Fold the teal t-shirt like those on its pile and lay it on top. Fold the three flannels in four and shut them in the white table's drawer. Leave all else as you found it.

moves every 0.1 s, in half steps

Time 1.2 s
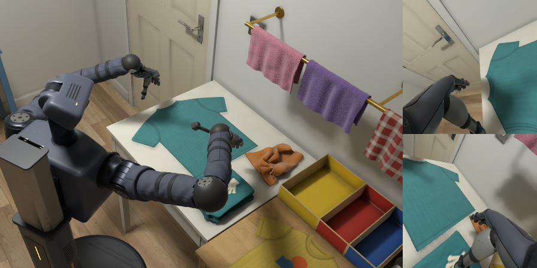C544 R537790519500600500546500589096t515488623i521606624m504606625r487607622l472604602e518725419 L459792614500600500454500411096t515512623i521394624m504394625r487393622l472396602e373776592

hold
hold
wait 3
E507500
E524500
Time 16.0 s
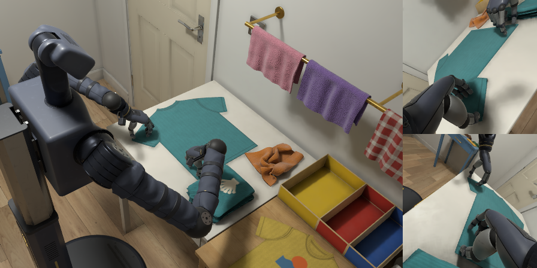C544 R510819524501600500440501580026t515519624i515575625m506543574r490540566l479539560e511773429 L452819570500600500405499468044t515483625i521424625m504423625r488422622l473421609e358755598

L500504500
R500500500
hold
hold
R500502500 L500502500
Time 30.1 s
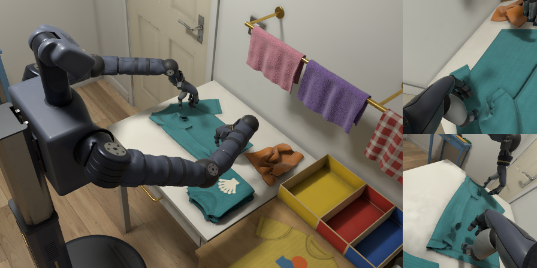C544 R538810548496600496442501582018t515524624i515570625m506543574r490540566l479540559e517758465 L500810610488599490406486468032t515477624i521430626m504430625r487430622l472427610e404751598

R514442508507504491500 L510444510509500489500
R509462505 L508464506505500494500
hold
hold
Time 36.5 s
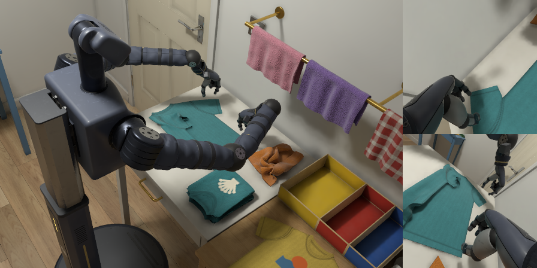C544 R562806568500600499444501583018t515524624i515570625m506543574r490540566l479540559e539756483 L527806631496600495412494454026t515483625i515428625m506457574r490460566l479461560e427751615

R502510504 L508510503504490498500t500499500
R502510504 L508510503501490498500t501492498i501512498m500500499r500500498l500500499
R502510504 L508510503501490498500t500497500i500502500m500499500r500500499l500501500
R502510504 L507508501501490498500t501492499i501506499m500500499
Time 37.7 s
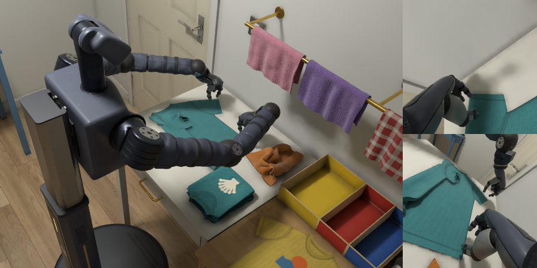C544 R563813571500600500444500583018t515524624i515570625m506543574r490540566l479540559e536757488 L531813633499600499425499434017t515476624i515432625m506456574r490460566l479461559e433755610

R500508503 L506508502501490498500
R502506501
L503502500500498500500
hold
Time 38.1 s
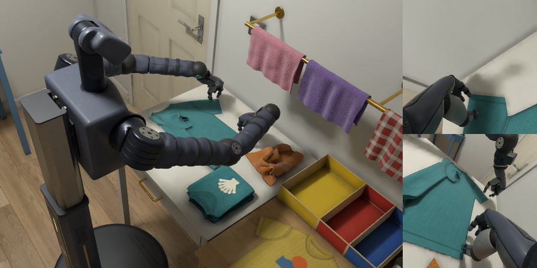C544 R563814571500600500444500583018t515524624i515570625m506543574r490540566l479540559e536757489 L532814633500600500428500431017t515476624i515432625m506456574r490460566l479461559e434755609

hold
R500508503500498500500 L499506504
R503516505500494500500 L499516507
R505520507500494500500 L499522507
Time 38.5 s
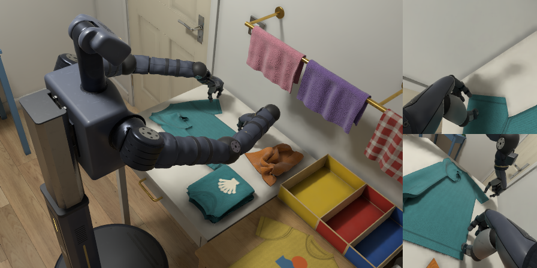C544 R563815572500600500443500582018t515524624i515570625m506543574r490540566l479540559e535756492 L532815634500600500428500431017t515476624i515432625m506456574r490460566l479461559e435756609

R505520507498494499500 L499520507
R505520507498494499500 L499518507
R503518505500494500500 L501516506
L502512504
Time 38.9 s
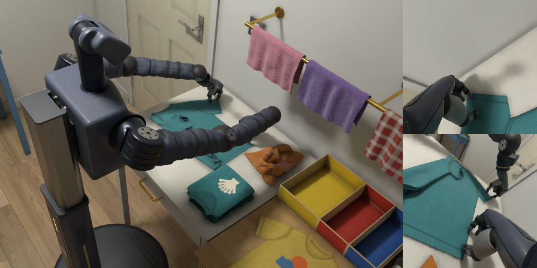C544 R564820573500600500439500579018t515524624i515570625m506543574r490540566l479540559e531751502 L532820635500600500428500431017t515476624i515432625m506456574r490460566l479461559e436757607

L502504501
R501500498
hold
hold
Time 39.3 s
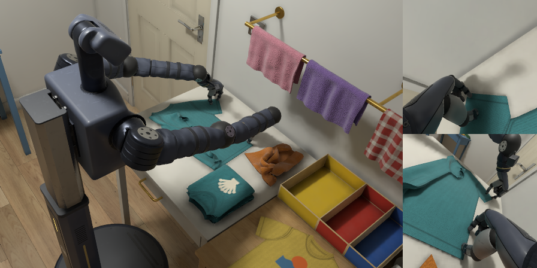C544 R564820573500600500438500579018t515524624i515570625m506543574r490540566l479540559e530750503 L533821635500600500428500431017t515476624i515432625m506456574r490460566l479461559e436757607

R500504500 L499502502
R500506500 L499504502
R499504502 L500504500
R499504502 L500504497
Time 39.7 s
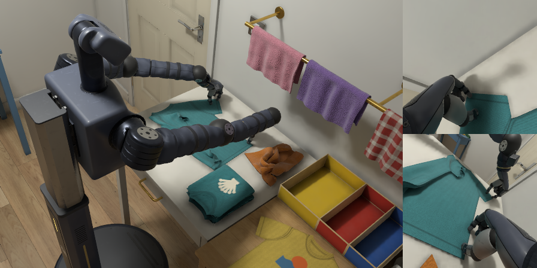C544 R564821573500600500438500579018t515524624i515570625m506543574r490540566l479540559e529749505 L533821636500600500428500430017t515476624i515432625m506456574r490460566l479461559e436758607

R498506499 L498504499
L500504500
R498506499
L500504500
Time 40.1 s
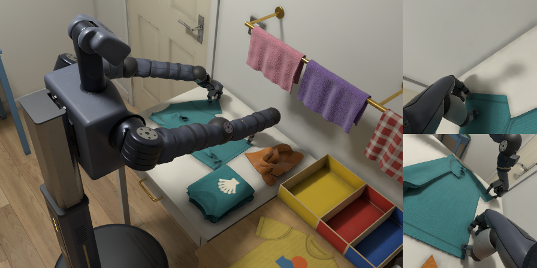C544 R564822573500600500438500579018t514524624i515570625m506543574r490540566l479540559e529748506 L532821636500600500428500431016t515476624i515432625m506456574r490460566l479461559e436758607

Li500499501
Rt501500501 Lt500499500
Rt501504500i500497500 Lt500496500i500502500
Rt501505500i500496500 L498506499t500495500i500505500
R497508500t501506500i500495500 L497508498
R496508502i500495500 L495508496t500496500i500505500
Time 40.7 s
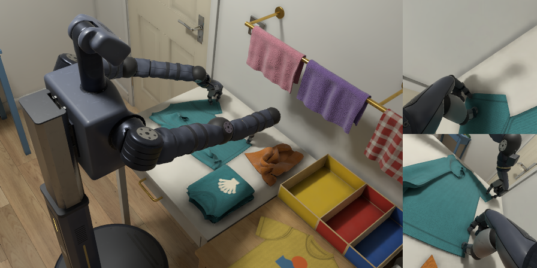C544 R564822573500600500438500579013t515527624i515566625m506543574r490540566l479540559e529748506 L532821635500600500428501431011t515472624i515434626m506457574r490460566l479461559e436758607

R496508502t500505500i500495500 L494508495t500496500i500506500
R496508502t500505500i500495500 L494508495t500496500i501506500
Rt500505500i500495500 L494510495t500496500i501507500
R496508502t501506500i501495500 L495510496t500496500i501507499
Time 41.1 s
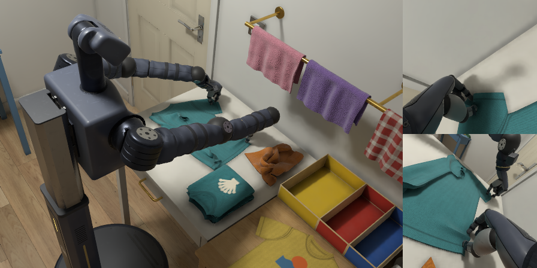C544 R564822574500600500438500579007t514530625i515561626m506543574r490540566l479540559e528748506 L531821634501600500428501431003t515467624i516440626m506457574r490460566l479461559e434758607

R496508502t501506500i501494500 L494510495t500496500i501507499
R498508503t501506500i501494500 L494510495t500496500i501506500
R498508503t500507500i500494500 L494508495t500496500i500505500
Rt500507499i501494499 Lt500496500i501506499
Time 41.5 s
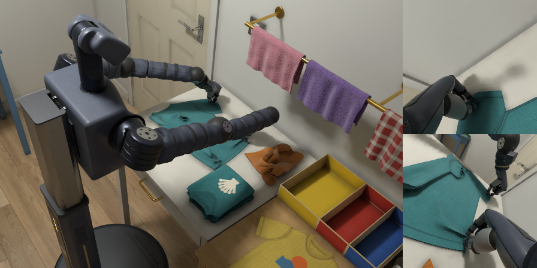C544 R563821574501600500438500579000t515535625i516555626m506543574r490540566l479540559e528748506 L531821634501600500428501431000t515463624i516446626m506457574r490460566l479461559e433759608

Rt500508499i501494498 L498510499t500496500i501507498
Rt500506498i500497499 Lt500495500
R498508499t502519493i503483493m500500498r500500498l500500499 L500508500t500494500i500502500
Rt504532485i506470485m500500497r500500497l500500497 Lt501493499
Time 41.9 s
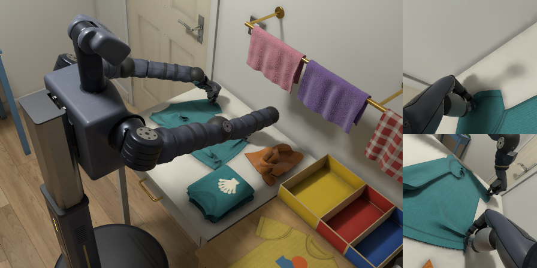C544 R563821574501600500438500579000t515538625i516554626m506543574r490540566l479540559e528748507 L530821633500600500428500430000t514460625i517450625m506457574r490460566l479461559e433759608

Rt506541478i508461476m500500497r500500497 Lt501493499i500501500
Rm500500497r500500497l501501498 Lt503483493i503516493m500500499r500500499l500500499
Rt506541477m500500497r500500497l501501498 Lt504470485i506530484m500500497r500500497l501500497
Rm500500497r500500497l501501498 L499508502t507462476i509538475
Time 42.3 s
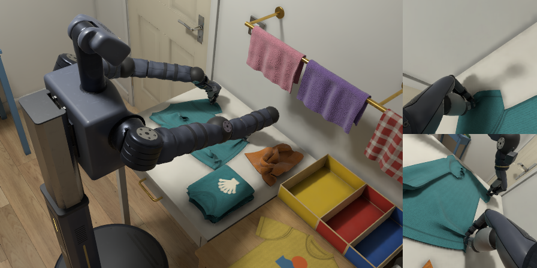C544 R563821574500600500438500579000t515538625i517552626m506543569r490540562l479540556e528748507 L530821633500600500428500430000t513458625i517450625m506456573r490460565l479461558e433759608

Rm500500497r500500497l500500498 Lt507462478i508537476m500500497r500500497l501499497
Rm500500497r500501497l500500498 Lm500500497r500500497
Ri508461476m500500497l500500498 Lt511474485i505521485m500500497l500500498
Rm500500497r500501498l500501498 Li504518486m500500497r500500497l500500498
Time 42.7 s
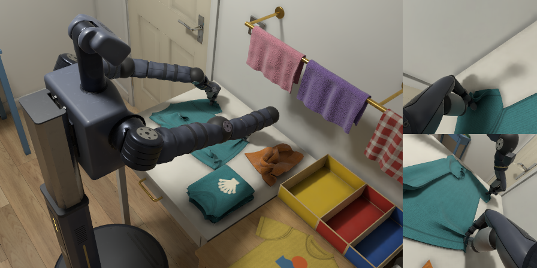C544 R563821574500600500438500579000t515538625i517553626m507543566r490541558l479541553e528748507 L530822633500600500428500430000t508445618i520467618m506455570r491460561l479460555e433759608

Rm500501498r500501498 Lm500500497l500500498
Rt506541477m500501498l500501499 Lt511476486m500500497r499500497l500499498
Rm500501499r499501499 Lm500500497r499499498l500499498
Rr499501499l500500499 Lm500500497r500499498
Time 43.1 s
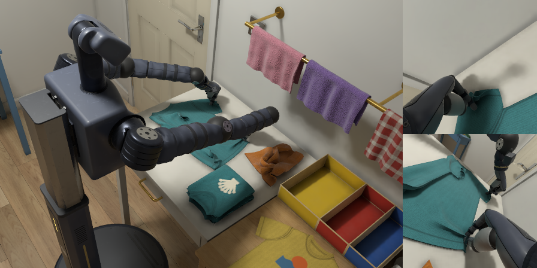C544 R563821574500600500438500579000t515538625i517553626m506545563r490542556l478542551e528748507 L530822633500600500428500431000t508444618i520468617m506453568r490460558l479459552e433759608

Lt511477487m500500497r500499499l500499499
Lr500499499l500499499
Rr500501500 Li504516487r500499499
Lr500499499
Li504515488r500498499
R501506498e502506491 L500496500
R501502498502500497500e518536461 L497486498501500498500
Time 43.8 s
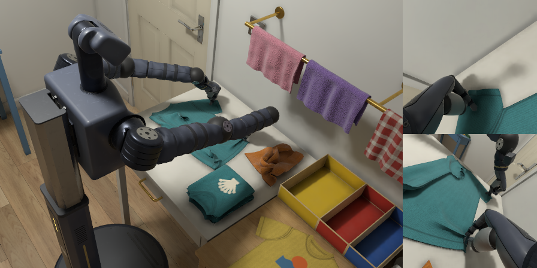C544 R563821575500600500438500579000t515538625i517553626m507545563r490543556l478542551e528748506 L530822633500600500428500431000t508443617i521470616m506452567r490457556l478458551e433759608

R498498496504500495500e525550433 L494474495502498497500
R496494492505500494500 L490472490504498495500
R491490493504500495500 L487470487
R491488493505500497500 L483472486502500497500
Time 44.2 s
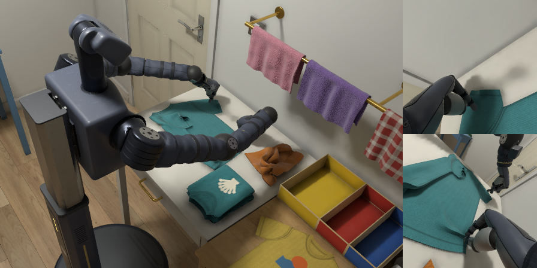C544 R562820574504600502438501579000t515538625i517553626m507545563r490543556l478542551e533757494 L528816631503600502429503430000t508442617i521470616m506452567r490457556l478458551e429758610

R491490493505500497500 L483472486502500497500t507515507i497479510m500503500r500501502l501501502
R492492491504500495500 L481476485504500498500t506516507m500505502r500502505l501502504
R490492490505500494500 L479474481504500495500t506514505i498482508m500504503r500502507l501502505
R489490489507500491500 L476474479505500494500m500502504r500501506l500501505
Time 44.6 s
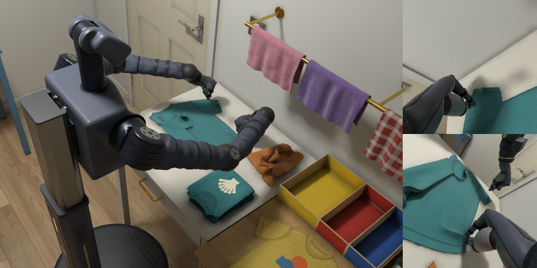C544 R561818572508599506438500579000t515538625i517553626m507545563r490543556l478542551e535761485 L524810628506600505429508430000t508451621i519458622m506456569r490459561l479460555e423758613

R486488486507500491500 L470472476506500492500m500501504r500501504l500500504
R482488484510500490500 L467470471506500492500t505505502i500493503
R481490482510500490500 L464470469506500492500l500500501
R481490482509500489500 L462474465506500492500i501493503e459496511
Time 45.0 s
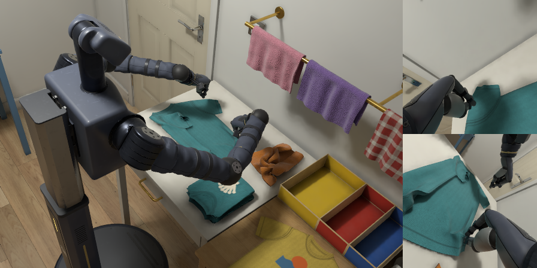C544 R558816569515598512438500579000t515538625i517553626m507545563r490543556l478542551e536766474 L518804623511599510430515431000t508452621i519457623m506457573r490460565l479461559e414758615

R480492484507500491500 L460478463507500491500t505502501i501495502m500499499r500500499l500500499e460496509
R479496481507500491500 L460486466507500491500t504502501m500500498r500499498l500500498
R481498482509500489500 L462494467506502492500t503505501i500494502
R484500485510500490500 L464500469506502492500r499500500
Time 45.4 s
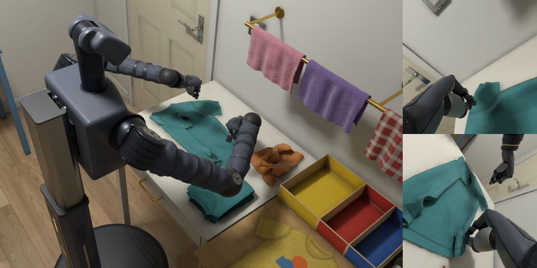C544 R554814566523596518438500579000t515538625i517553626m507545563r490543556l478542551e536769464 L510800616518597515431524432000t509452621i520457623m506457571r491459563l478461557e405758616

R484502485510500490500 L464506469506500492500t503504501i501493502l501500500
R484502485509500489500 L464510469506500492500t503502501i501495502r500500499
R484504488509500489500 L465512470506500492500m500499499l500500499
R486506486507500491500 L465516470507500491500i501495502m500499498r500499498
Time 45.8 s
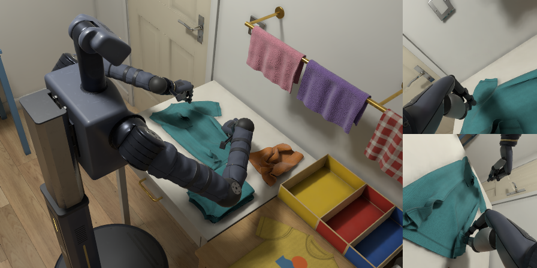C544 R550815563531591525438499579000t515538625i517553626m507545563r490543556l478542551e535772457 L501802609525595520433532434000t509453620i520456623m506457571r490459563l479461557e398761615

R484506488507500491500 L467518471507500491500i501495502l500499499e473512492
R487506487509500489500 L467520474509500492500l501499499e475510493
R489506489509500489500e495504473 L470520476508500493500m500500499r500500499
R492506491507500491500 L473522476506500492500l500500499
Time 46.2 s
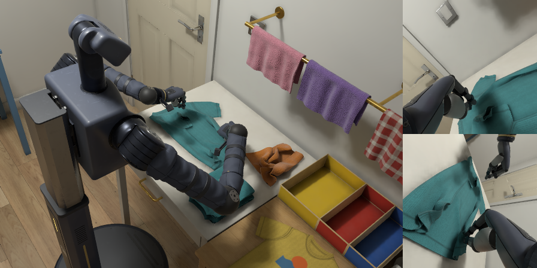C544 R548816561538588530438499579000t515538625i517553626m507545563r490543556l478542551e534773450 L495805603531592526435540436000t509453620i521455624m506456569r490459561l479460555e392764613

R491508493506500492500 L475526477506500492500
R491508493505498494500 L475530477505500494500
R492508491505498494500 L476530481505500494500i501496501
R493510492506500492500 L478532483506500492500
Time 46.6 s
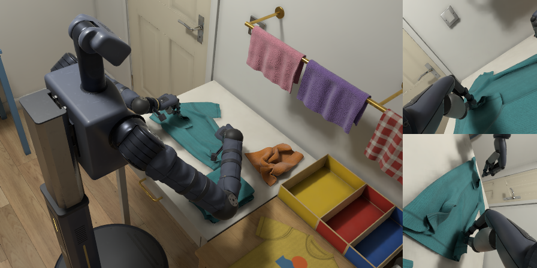C544 R546817559542584534438500578000t515538625i517553626m507545563r490543556l478542551e532775447 L490811599536589529437546437000t509453620i521454624m506456568r490459561l478460555e387768610

R494508495505500494500 L482530484505500494500t502503500
R497504498502500497500 L492518491
R500502500 Li501495502
hold
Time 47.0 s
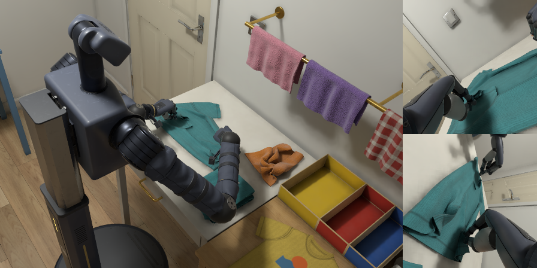C544 R545818558545581536438500578000t515538625i517553626m507545563r490543556l478542551e531776445 L487815596539587532439550439000t509454620i521456623m506456568r490459561l478460555e386770608

Lt501501501
hold
Lt501500500
Li500494502m500501502
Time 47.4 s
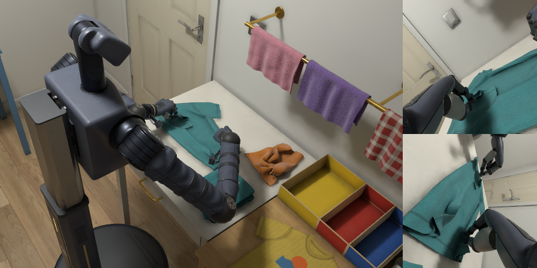C544 R545818558545581536438500578000t515538625i517553626m507545563r490543556l478542551e531776445 L487815596539587532439550439000t510454620i522451625m506456568r490459561l478460555e386770608

Lt498520505i500479504m500500518r500505507l501500502
Lt496536506i503460503m499484543r499498536l503505519
Lt501552501i503455499m498452551r496464558l500489545
Lt505540497i501463495m499441534r497440549l494453548
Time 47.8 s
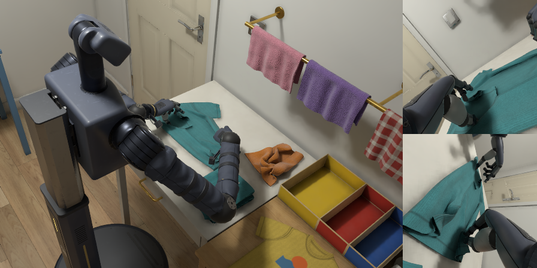C544 R545818558545581536438500578000t515538625i517553626m507545563r490543556l478542551e531776445 L488815597539587532439550439065t508497625i524407628m504426622r488443613l479459592e386770608

Lt506523496m499457511r499441522l489435526
Lt505515497i498491497r501466502l495455503
Lt505512497m500493500r500485498l499480494
L497506498t506511497m500496500l501493496
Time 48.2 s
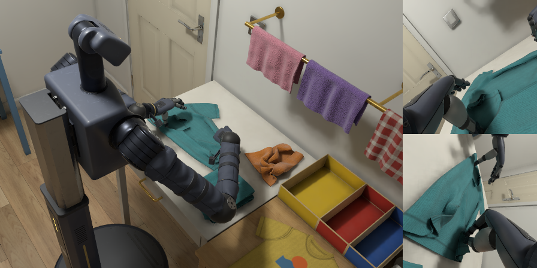C544 R545818558545581536438500578000t515538625i517553626m507545563r490543556l478542551e531776445 L488814597539587532439550439096t513510623i522396625m504395625r487394622l473401605e386769608

L497506498t504501500i499502501m500503500r500501499l500503501
R503494502499500504500 L503496502498500503500t501487501i499510501m500511500r500511500l500511504
R505488504497500508500 L513482510495500506500t500485501i500511501m500512500r500512500l500512504
R508486506494502508500 L520472516494500508500t500487501i499510500m500512500r500511500l499513501
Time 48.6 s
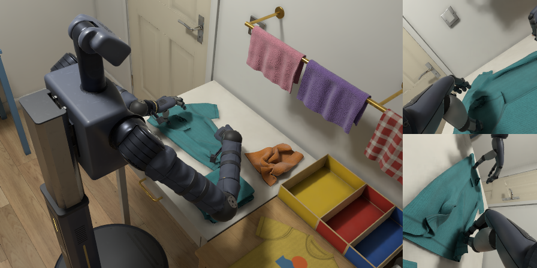C544 R546817559543583535438499578000t515538625i517553626m507545563r490543556l478542551e532775446 L489812598536589529437546437077t514498624i522407626m504406625r487405622l473415610e387768609

R507488508493502509500 L520470516494500508500t500488500i500509499m500512500r500511500e519478518
R508488509493500509500 L520472516494500508500t501487500i500509499m500512500r500512500l499505498
R509488507494500508500 L521476519493500509500t500489500i500510500m500512500r500512500
R509492507494500508500 L525482520493500509500t500490500i500512500m500511500r500512500l500502500
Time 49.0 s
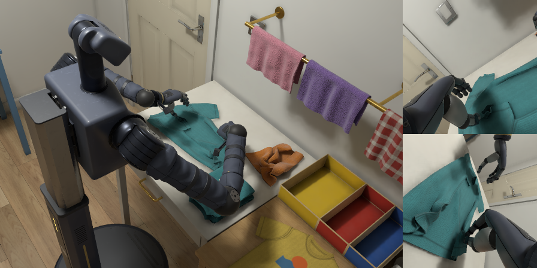C544 R548815560537588530438499579000t515538625i517553626m507545563r490543556l478542551e534773450 L494807602529592524434538435049t515484625i521419626m504421625r487420622l472422609e391764612

R509494507493500509500 L527486521493500509500t500495500i500504500m500502500r500506500l501500500
R510496510493502509500 L528492522491500508500t500501500i500502500m500502500r500502500l500502500
R511498511493502509500 L531496525492500507500t500498500i500503500m500502500r500502500
R513498513494502511500 L535498527494500508500t501484497i499511499m500507499l500501500
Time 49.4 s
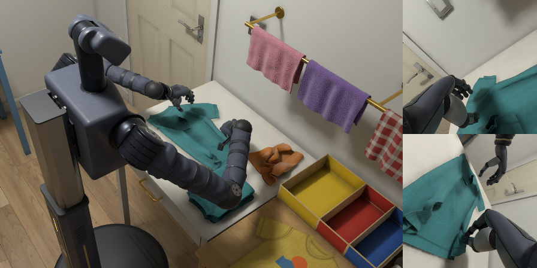C544 R550814562531592525439499579000t515538625i517553626m507545563r490543556l478542551e535771455 L500805607524595519432530433040t515480625i521425625m504426625r487425622l472424609e396762614

R514498514494502511500 L538498530494500508500t500499500i500501500m500501500
R517500514493504509500 L539498531494500508500t500503500i500499500m500499500e538486507
R516500515491504511500 L541500532493500509500m500499500
R516500515491502511500 L541500532493500509500t500502500
